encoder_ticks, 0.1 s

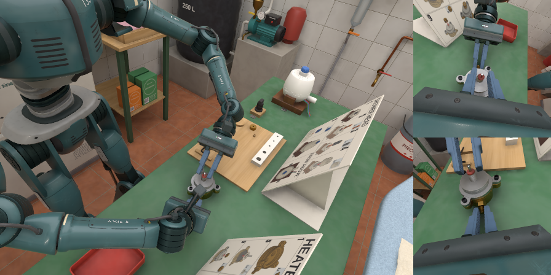R joints 49 23 -68 63 -71 59 -83, 495 -10 18, -10 79 -60, 99 13 0, 11. L joints 61 41 -86 85 -54 41 -76, 484 56 80, 4 -83 -56, -100 -5 0, 23. Torso joints 455. Base. Camera 640 -383 652, -26 68 -68, 88 46 12
2603,2313,1279,2768,1244,2716,1104,11,2738,2520,1071,3016,1434,2512,1187,23,455,0,0,2048

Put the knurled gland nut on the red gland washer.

2604,2313,1279,2768,1245,2717,1103,0,2751,2528,1069,3031,1431,2513,1204,28,455,0,0,2048
